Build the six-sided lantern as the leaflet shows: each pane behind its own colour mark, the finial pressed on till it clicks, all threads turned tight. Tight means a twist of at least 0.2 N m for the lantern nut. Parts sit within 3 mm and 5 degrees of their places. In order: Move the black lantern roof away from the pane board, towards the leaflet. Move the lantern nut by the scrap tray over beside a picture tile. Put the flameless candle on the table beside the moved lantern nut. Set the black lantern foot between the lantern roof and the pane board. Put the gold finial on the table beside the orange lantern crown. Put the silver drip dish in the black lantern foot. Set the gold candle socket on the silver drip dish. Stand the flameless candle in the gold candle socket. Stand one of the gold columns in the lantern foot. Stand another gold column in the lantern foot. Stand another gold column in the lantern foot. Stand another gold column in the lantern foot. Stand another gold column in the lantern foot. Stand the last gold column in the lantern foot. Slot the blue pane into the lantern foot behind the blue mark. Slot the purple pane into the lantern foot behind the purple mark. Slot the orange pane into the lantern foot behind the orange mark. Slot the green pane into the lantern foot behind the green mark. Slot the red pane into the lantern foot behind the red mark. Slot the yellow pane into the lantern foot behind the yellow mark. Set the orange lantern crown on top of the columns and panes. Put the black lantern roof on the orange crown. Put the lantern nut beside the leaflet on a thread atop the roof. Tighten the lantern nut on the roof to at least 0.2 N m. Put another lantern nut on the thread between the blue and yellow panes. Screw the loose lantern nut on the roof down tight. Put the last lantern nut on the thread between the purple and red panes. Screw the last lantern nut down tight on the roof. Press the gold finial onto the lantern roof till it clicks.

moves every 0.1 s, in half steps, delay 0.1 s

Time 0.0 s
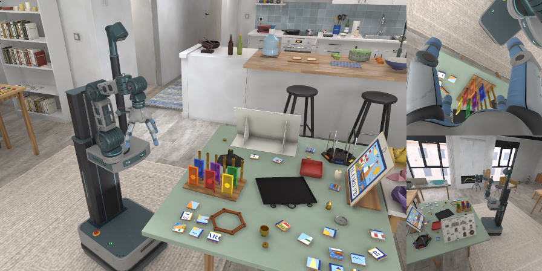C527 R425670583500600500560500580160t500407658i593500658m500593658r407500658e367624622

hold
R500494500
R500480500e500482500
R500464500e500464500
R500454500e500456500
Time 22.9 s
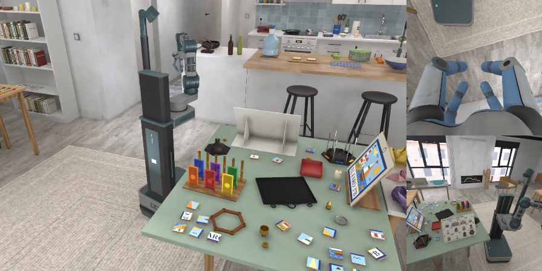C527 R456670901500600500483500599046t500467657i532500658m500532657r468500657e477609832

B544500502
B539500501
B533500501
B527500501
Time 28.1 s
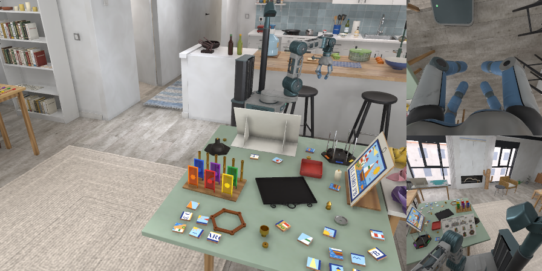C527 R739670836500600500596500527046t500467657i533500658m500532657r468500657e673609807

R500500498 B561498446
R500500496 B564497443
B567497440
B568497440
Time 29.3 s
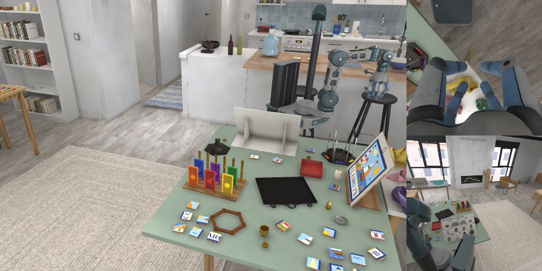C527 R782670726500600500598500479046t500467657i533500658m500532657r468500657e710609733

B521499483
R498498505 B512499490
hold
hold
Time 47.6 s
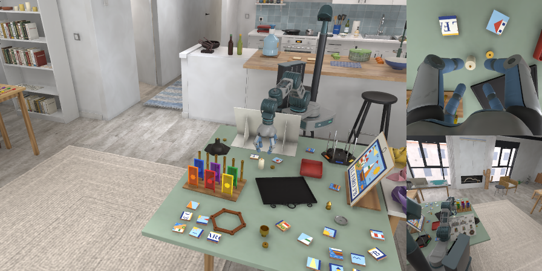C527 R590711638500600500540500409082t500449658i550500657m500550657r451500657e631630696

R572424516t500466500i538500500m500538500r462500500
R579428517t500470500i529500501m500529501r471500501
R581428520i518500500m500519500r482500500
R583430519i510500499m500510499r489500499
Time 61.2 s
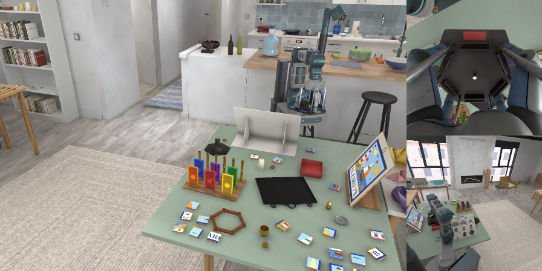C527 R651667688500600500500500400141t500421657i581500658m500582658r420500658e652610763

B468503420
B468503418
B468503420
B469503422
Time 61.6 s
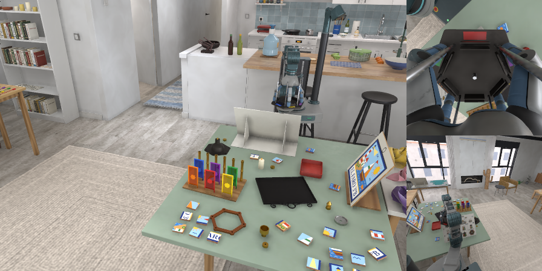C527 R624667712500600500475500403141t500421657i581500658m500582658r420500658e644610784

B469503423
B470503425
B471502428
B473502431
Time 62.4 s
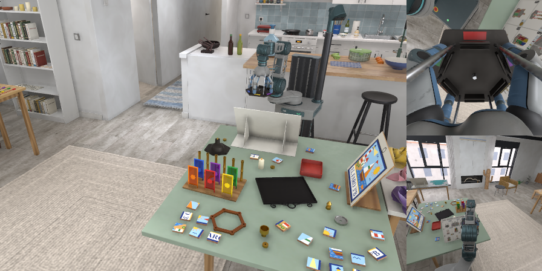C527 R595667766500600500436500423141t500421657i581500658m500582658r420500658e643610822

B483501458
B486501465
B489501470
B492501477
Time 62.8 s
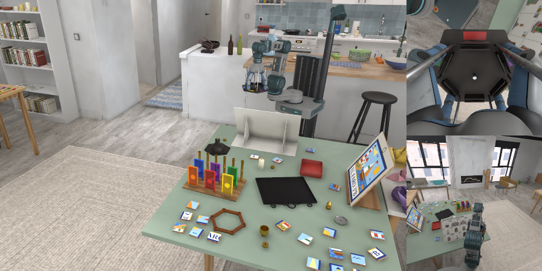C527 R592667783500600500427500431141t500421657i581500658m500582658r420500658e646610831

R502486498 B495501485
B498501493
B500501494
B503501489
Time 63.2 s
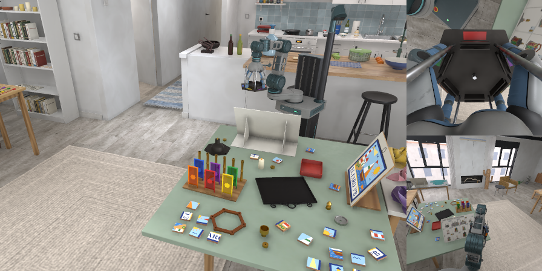C527 R591667787500600500425500434141t500421657i581500658m500582658r420500658e646610833

R502484502 B505501480
B507501471
B510501464
B512500457
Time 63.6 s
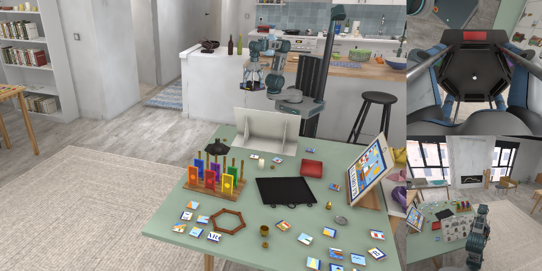C527 R586667791500600500421500439141t500421657i581500658m500582658r420500658e643610834

R500486502 B514500449
B515500442
B517500436
B519499430
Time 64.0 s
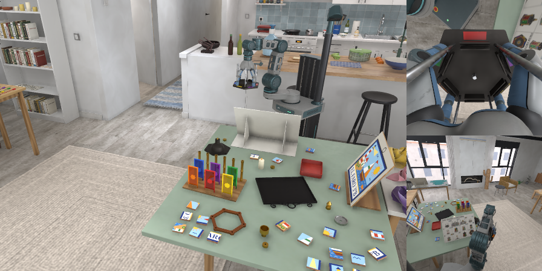C527 R575667803500600500413500451141t500421657i581500658m500582658r420500658e638610837

B520499424
B521499419
R503484503 B522498416
B523498412
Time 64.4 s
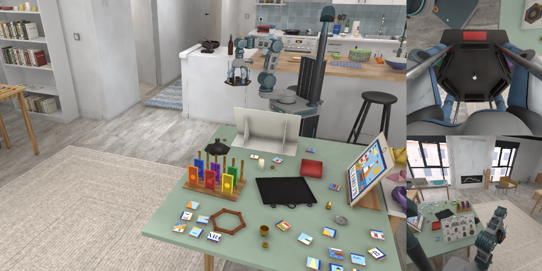C527 R562667823500600500405500470141t500421657i581500658m500582658r420500658e630610843

B524498411
B525498411
B525498410
B524498411
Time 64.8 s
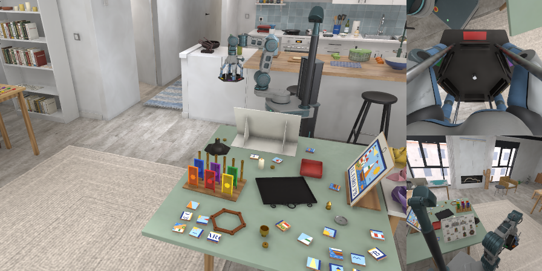C527 R552667849500600500400500495141t500421657i581500658m500582658r420500658e623610852

B523498412
B523497415
B523498418
B522498424
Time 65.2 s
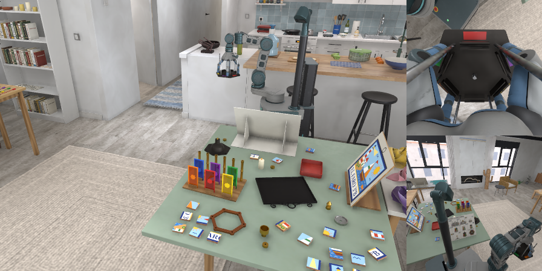C527 R550667877500600500402500520141t500421657i581500658m500582658r420500658e620610862

B520498429
B518498433
B517498440
B516498447
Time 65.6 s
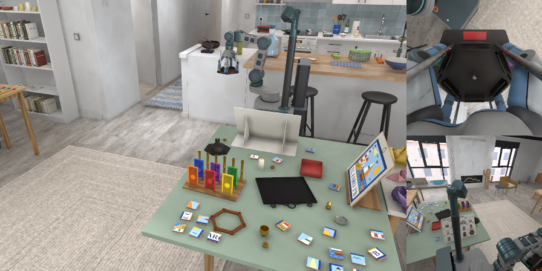C527 R553667900500600500408500540141t500421657i581500658m500582658r420500658e618610870

B513498455
R502486496 B511499462
R502484494 B509499470
B507499477
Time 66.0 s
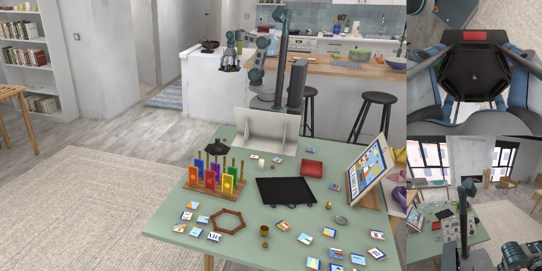C527 R558667914500600500415500552141t500421657i581500658m500582658r420500658e618610875

B505499485
B503499493
B502499500
B504499505
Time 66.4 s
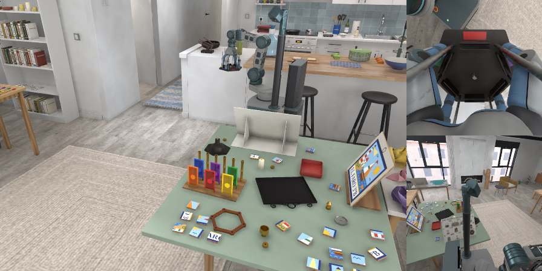C527 R559667918500600500417500555141t500421657i581500658m500582658r420500658e618610877

B509499511
B514499517
B519499522
R499486497 B523500527
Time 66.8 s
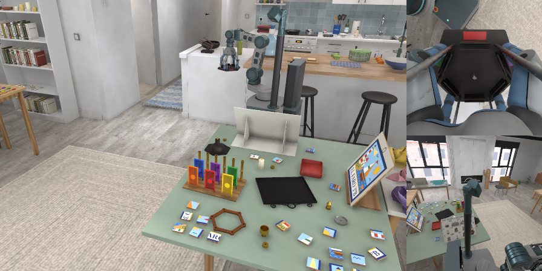C527 R552667918500600500415500553141t500421657i581500658m500582658r420500658e611610879

B528500533
B532500537
R499486497 B537501541
B541501547
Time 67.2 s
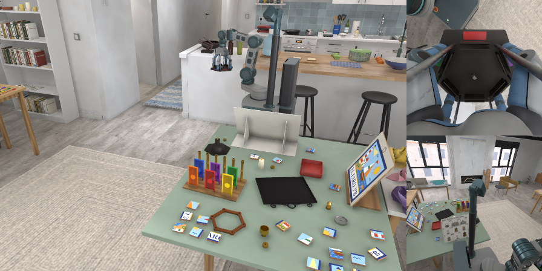C527 R534667916500600500411500545141t500421657i581500658m500582658r420500658e595610882

B544502551
B548502554
R502484497 B552503557
B555503560
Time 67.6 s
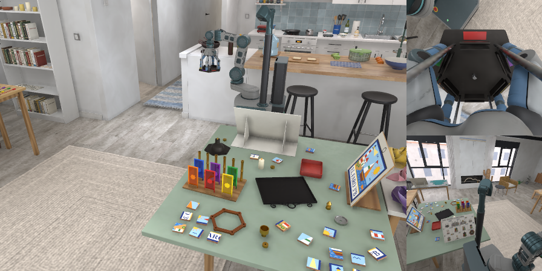C527 R506667909500600500405500532141t500421657i581500658m500582658r420500658e570610884

B558504564
B561504566
B564505567
B566505568
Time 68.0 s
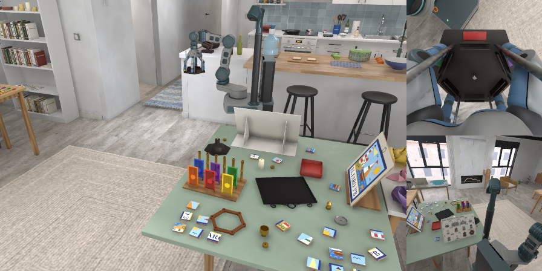C527 R471667893500600500401500513141t500421657i581500658m500582658r420500658e538610881

B568506569
B569506570
B571506570
B572506570
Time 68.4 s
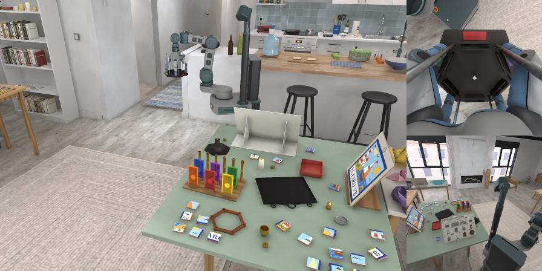C527 R435667867500600500400500491141t500421657i581500658m500582658r420500658e503610870

B573506571
B573506572
B574506572
B574506572
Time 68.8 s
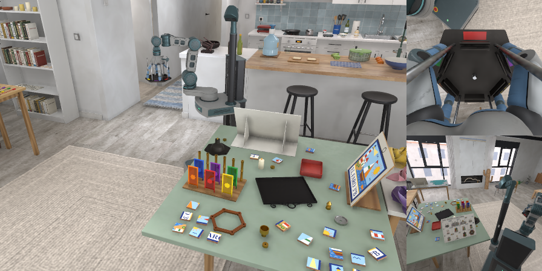C527 R404667832500600500405500468141t500421657i581500658m500582658r420500658e469610850

B573506571
B572506571
B571506570
B570505568
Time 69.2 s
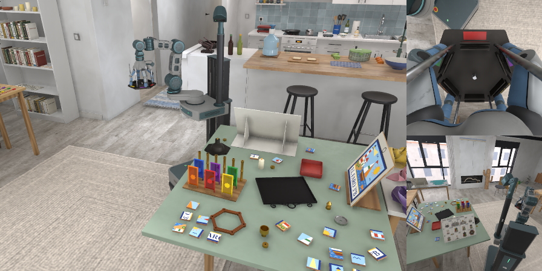C527 R382667791500600500415500447141t500421657i581500658m500582658r420500658e441610823

B568505566
B566505565
B564505563
R504484500 B562504559
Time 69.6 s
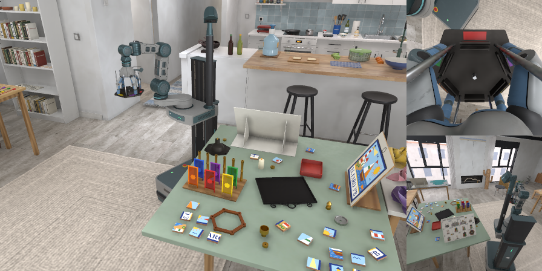C527 R370667748500600500428500430141t500421657i581500658m500582658r420500658e422610793

B559504555
B556503553
B553503550
B550503546
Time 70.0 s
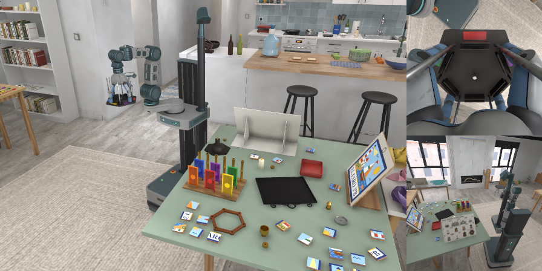C527 R368667711500600500442500418141t500421657i581500658m500582658r420500658e410610765

B546502543
B543502538
B539501535
B534501530
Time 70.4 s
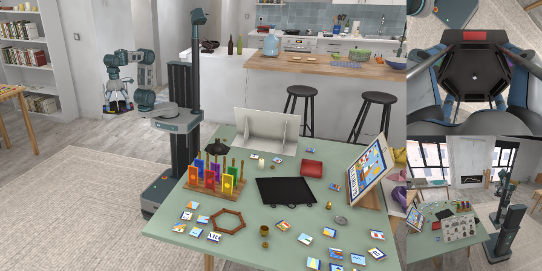C527 R371667681500600500455500411141t500421657i581500658m500582658r420500658e405610743

B530501526
R502484505 B526501523
B521500518
R500484504 B517500513
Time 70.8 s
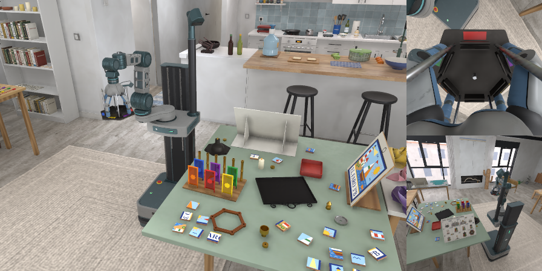C527 R375667663500600500463500407141t500421657i581500658m500582658r420500658e403610729

B513500510
B508500507
hold
hold
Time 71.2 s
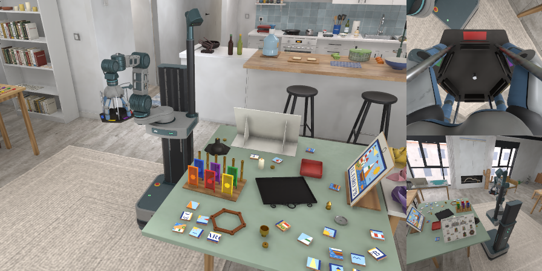C527 R375667657500600500465500406141t500421657i581500658m500582658r420500658e402610724

hold
hold
R502486501
hold
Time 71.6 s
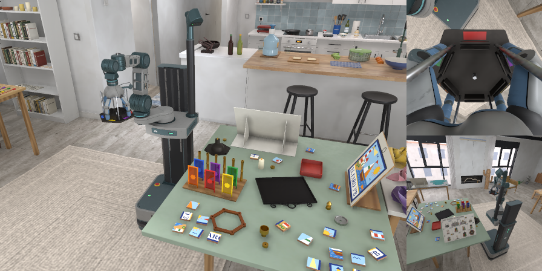C527 R375667657500600500465500406141t500421657i581500658m500582658r420500658e402610724

hold
hold
R526488500
R552492500
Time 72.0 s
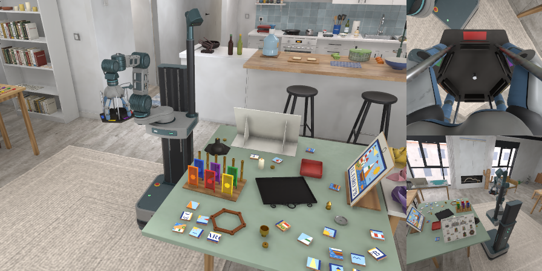C527 R376667657500600500465500406141t500421657i580500658m500582658r420500658e403610725

R573496497500498500500
R579498495500496500500
R579500495500496500500
R579500498500494500500
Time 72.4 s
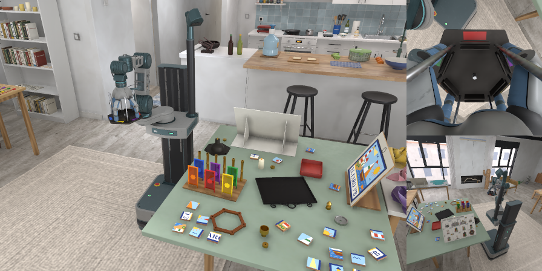C527 R391670656500600500467500406141t500421657i581500658m500582658r420500658e406611727

R581500499500494500500
R580500496500492500500
R580500496500492500500
R580500496498492499500
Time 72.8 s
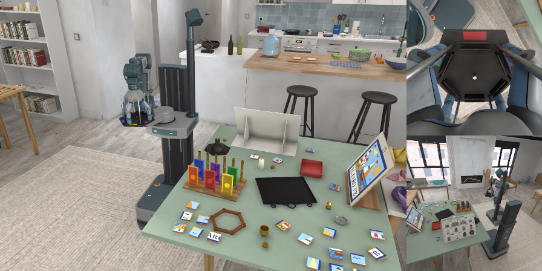C527 R408673655499600500471500404141t500421657i581500658m500582658r420500658e407613727

R580498496499492497500
R580498496501490498500
R579500495500492500500
R580502496498492499500e506496475
